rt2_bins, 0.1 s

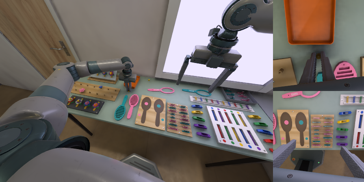R 511 -108 296, 0 0 -100, 0 -100 0, 128. L 612 291 9, 0 0 -100, 15 -99 0, 14. Base. Camera 130 30 592, 63 25 -74, 36 -93 0

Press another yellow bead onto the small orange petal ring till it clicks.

0 128 128 128 128 128 128 0 127 128 134 128 128 128 255 128 128 128
